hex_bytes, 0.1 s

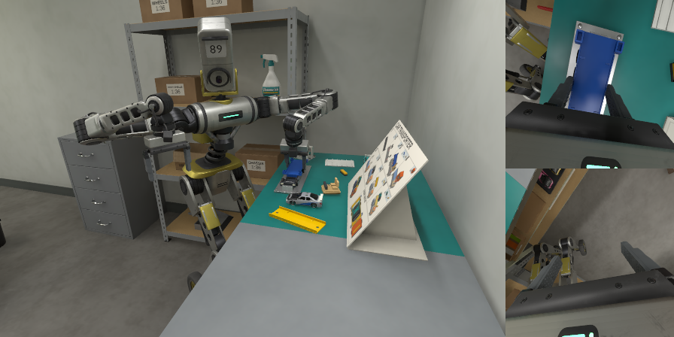R -272 325 828, 0 100 0, -80 0 -60, 110. L 166 442 1146, 11 94 33, 95 0 -33, 59. Base. Camera 1294, -2 37 93, 100 4 0

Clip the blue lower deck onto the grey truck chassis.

8008008008008008000007F48008218008008008D7800800800
